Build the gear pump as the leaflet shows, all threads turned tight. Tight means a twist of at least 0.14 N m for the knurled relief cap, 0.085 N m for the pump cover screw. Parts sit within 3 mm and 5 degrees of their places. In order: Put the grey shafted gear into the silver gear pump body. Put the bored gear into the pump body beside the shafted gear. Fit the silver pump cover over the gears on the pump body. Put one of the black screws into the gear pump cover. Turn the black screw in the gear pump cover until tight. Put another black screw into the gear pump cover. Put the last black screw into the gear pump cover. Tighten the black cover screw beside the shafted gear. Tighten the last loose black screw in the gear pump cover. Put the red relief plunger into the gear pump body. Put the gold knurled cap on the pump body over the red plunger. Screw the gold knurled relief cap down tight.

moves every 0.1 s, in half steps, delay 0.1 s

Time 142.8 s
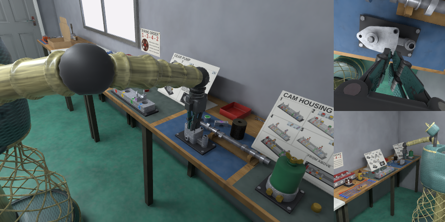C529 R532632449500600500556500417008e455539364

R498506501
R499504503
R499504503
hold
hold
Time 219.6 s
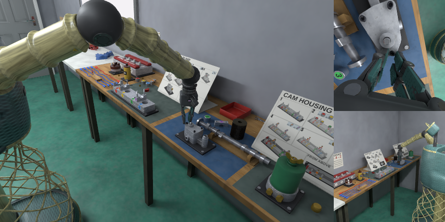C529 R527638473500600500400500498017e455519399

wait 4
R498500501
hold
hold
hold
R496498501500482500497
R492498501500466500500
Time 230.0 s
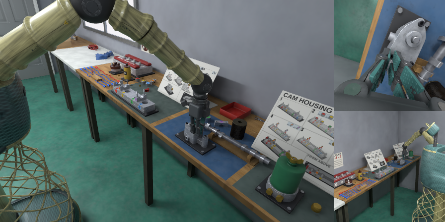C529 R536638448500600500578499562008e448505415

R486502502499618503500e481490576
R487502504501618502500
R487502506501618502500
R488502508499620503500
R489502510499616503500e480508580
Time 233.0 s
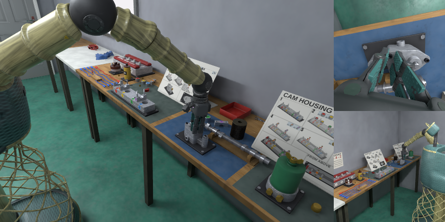C529 R537637451500600500469500595015e452512399

R492500507500384500500e510532446
R491498505501384497500e507528451
R489500504499386498500e505526456
R488500502500388500500e506528460
R490500501500390500500e505528463
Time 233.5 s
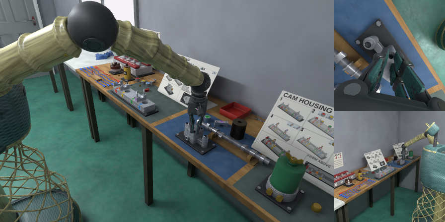C529 R535638452500600500401500517015e454520386

R491500499500392500500e503528463
R491500497500410500500e503524470
R495498497499434498500e501514479
R496498499499462498500
R496498501500486500500
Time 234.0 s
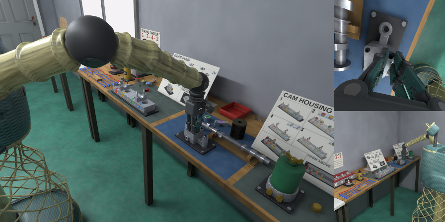C529 R533638452500600500424500435015e455526378

R498500501
hold
R500500500500502500485
R501498502500518500500
R501498504500540500500
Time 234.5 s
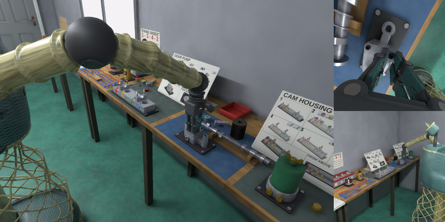C529 R533638452500600500428500430015e455527377

R504498505500570500500
R506498506500596500500e499482528
R508498504500608500500
R508498504501610502500
R509498501500612500500
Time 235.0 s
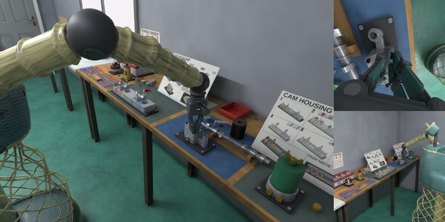C529 R534638452500600500400500493008e454522383

R508498499500614500500e493470542
R508498498500616500500e492472540
R507496496500616500500e492472545
R504496494500616500500e489470550
R504496492498616501500
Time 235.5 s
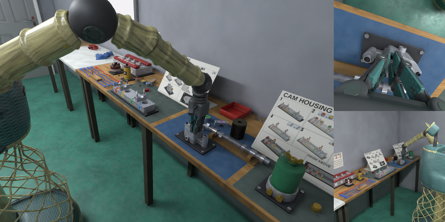C529 R537638451500600501446499584008e453515394

R502496493498616501500
R500496494498616501500e486472555
R498496494498618501500
R496496493498616501500
R492496496498616501500
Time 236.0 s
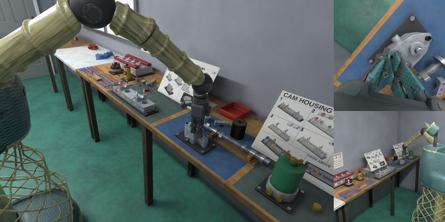C529 R537638449500600501550500587008e449508409

R491496497498616501500e481480565
R491496499498616501500e482484567
R489496499500618500500e479486572
R490496501500616500500e479492576
R489496504498616501500e479496578
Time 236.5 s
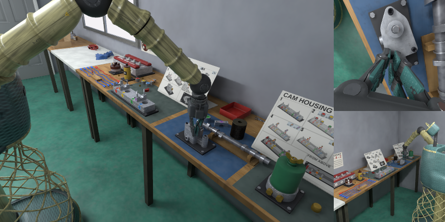C529 R535638448500600500600500495008e444503427

R489496506498616501500e479502578
R492496507498616501500e479506578
R494496508500598500500e482510567
R496496506500572500500e485512557
R497496503500544500500
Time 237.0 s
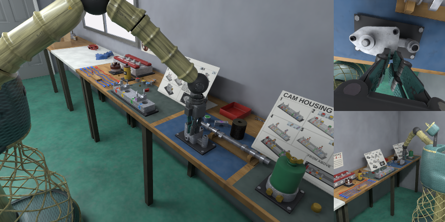C529 R533637449500600500546500411008e439503446

hold
R498496501500504500500
hold
R498496501500498500510
R498496501500486500506
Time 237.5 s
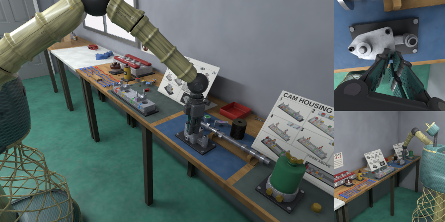C529 R533637449500600500527500404008e438505451

R499496498500464500500
R502500493500434500500
R504500492500406500500
R506500494500388500500
R507500496500382500500
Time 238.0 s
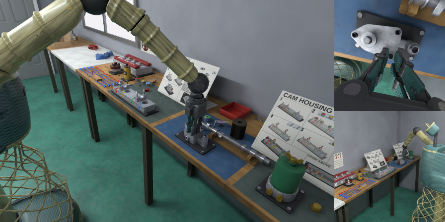C529 R533637448500600500568500426015e440503443

R508498498500384500500
R508498499500384500500e519502424
R509498501500382500500e521508422
R509500503500382500500e520514426
R508500506502384499500
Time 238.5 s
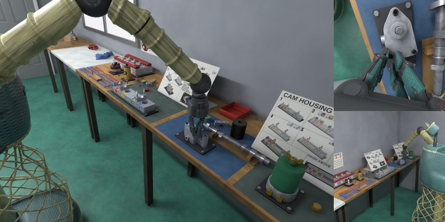C529 R535637448500600499596500528015e445503424

R507500508502384499500
R503500510499384498500
R501500510499384498500e514522439
R499498511500384500500e515526436
R499498509500384500500e513528443
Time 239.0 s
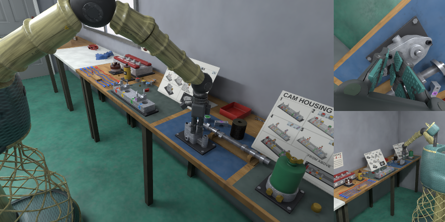C529 R537638450500600500519500598015e450509406

R497500509500384500500e512530448
R494500508500384500500
R492498509499384498500
R492498507499382498500
R489498506500384500500e507530451
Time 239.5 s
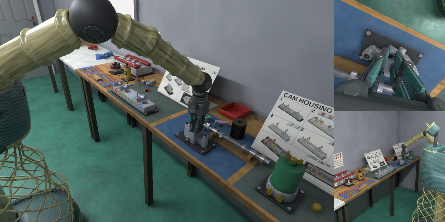C529 R536638452500600500422500562015e453516393

R488500502500386500500e507532449
R489502499500388500500e507532456
R491500499500390500500
R491498499500400500500
R492500496500422500500
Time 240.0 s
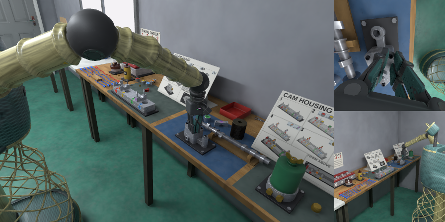C529 R534638452500600500408500461015e455524381

R495500497500450500500
R497500499500478500500
hold
hold
R499498503500522500485e501500502
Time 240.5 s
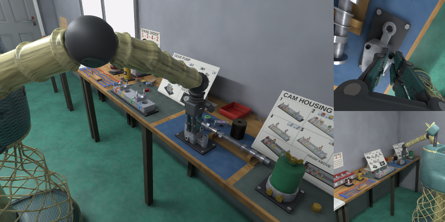C529 R533638452500600500431500427015e455526378

R501498504500548500500
R506498504500578500500
R508498506500600500500
R508498504500610500500e497476535
R509498501500612500500
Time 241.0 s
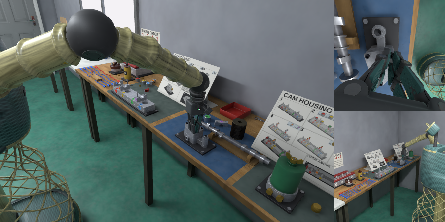C529 R534638452500600500404500473008e454523383

R508498499500612500500
R508498498500614500500
R507498496500616500500e492470545
R506498494500618500500e492472545
R504500492498618501500e489472550
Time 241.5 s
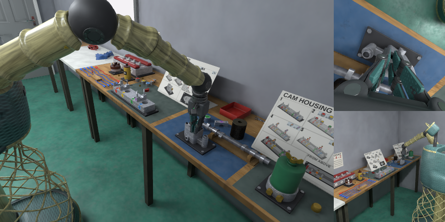C529 R536638451500600501430499572008e453515393

R502500493498616501500
R500500494498616501500
R498500492498618501500e485474557
R496500493498618501500
R494500494500616500500
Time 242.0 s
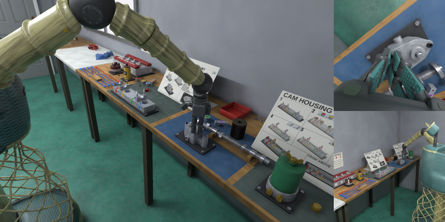C529 R537638449500600500533500594008e450508407

R492500496500616500500
R491500497499616503500
R489500499499618503500e483488571
R490500501498618501500e481490569
R489500504498616501500
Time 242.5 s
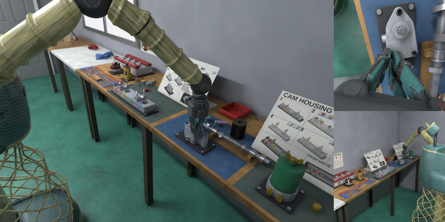C529 R535637447500600500599500513008e445503425

R489500506500616500500
R490500508500616500500
R492500509499614503500
R494500508499596503500e486514561
R496500508498568501500e488512548
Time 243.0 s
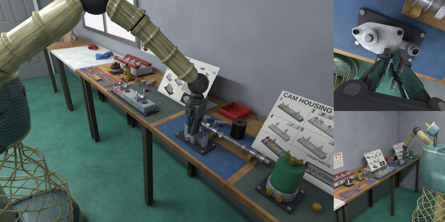C529 R533637449500600500557500418008e439503446

R497500503500536500500e491510537
R499500503500512500500
R498500501500502500500
hold
R498500501500500500510
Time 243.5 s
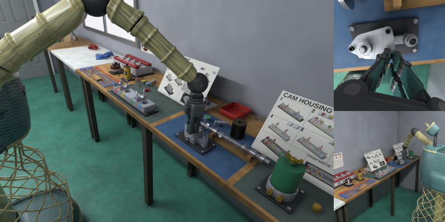C529 R533637449500600500527500404008e438505454

R498500501500500500506
hold
R500500500
R499500498500498500500
R501498497500478500500
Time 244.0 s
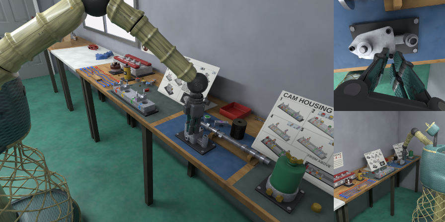C529 R532637449500600500527500404014e438505454

R501498496500452500500
R503498497500422500500
R504500494500398500500
R507500496500384500500e521490422
R507500496500382500500e523494417
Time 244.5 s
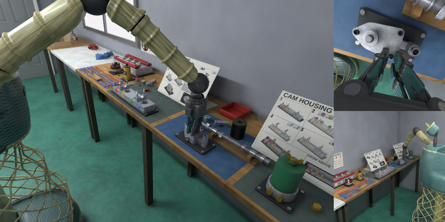C529 R533637448500600500574500432014e440503444

R510498497502382499500
R511498501502382499500
R509498503500380500500
R508498506499380498500
R506500506499382498500e519518429
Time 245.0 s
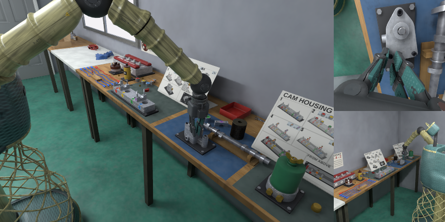C529 R536637448500600500593500537014e446503424

R504500507500382500500
R503500510500382500500
R502500512500382500500
R499498511500382500500e516528440
R497498509500382500500e514528439
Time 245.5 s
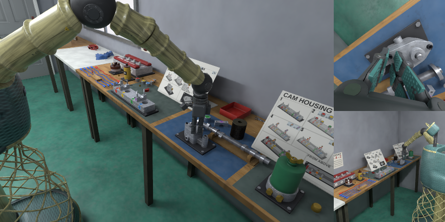C529 R537638450500600500508500600014e450509407

R496500508501382497500e511528444
R492502509499382498500
R492500507500384500500
R491498505500390500500e510530453
R494498502500428500500e506520467
